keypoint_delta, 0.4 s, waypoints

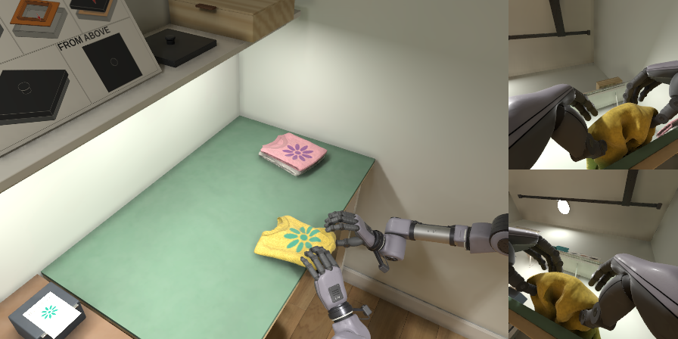R 231 886 832, -99 14 -1, -14 -99 -1, 44, tips 15 17 125, 23 76 125, 5 76 125, -13 76 122, -35 78 110. L 178 886 740, -44 14 89, 6 99 -12, 45, tips 15 -18 124, 23 -77 125, 5 -77 125, -13 -77 122, -34 -77 109. Base. Camera 938, 0 61 79, 100 -1 0

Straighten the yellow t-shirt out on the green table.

R502510500495481499502501499t500506499i500493500m500494500r500494500l501495500 L501510498497479505500502497t500494500i500507500m500508500r500508500l501507500 B500500500
